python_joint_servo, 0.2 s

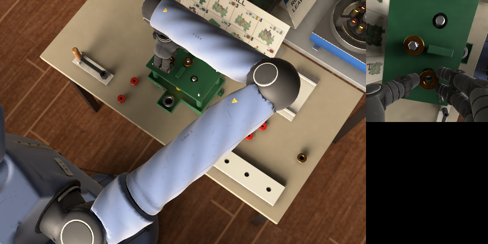R joints 110 21 -115 114 -67 10 -8, 664 -16 993, -1 0 -100, -99 -14 1, 26, tips 0 -24 176, 15 24 178, -15 24 178. Torso joints 738. Base. Camera 196 -504 2509, 19 20 -96, 59 -81 -5
arm.servo_j([1.916, 0.371, -2.004, 1.982, -1.166, 0.181, -0.137])
arm.gripper.move(0.026)
arm.move_thumb(0.000, -0.024, 0.176)
arm.move_index(0.015, 0.024, 0.178)
arm.move_middle(-0.015, 0.024, 0.178)
torso.move(0.738)
base.move(0.000, 0.000, 0.000)

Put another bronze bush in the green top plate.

arm.servo_j([1.912, 0.373, -2.006, 1.982, -1.164, 0.177, -0.140])
arm.gripper.move(0.011)
arm.move_thumb(0.000, -0.015, 0.172)
arm.move_index(0.015, 0.017, 0.176)
arm.move_middle(-0.015, 0.017, 0.176)
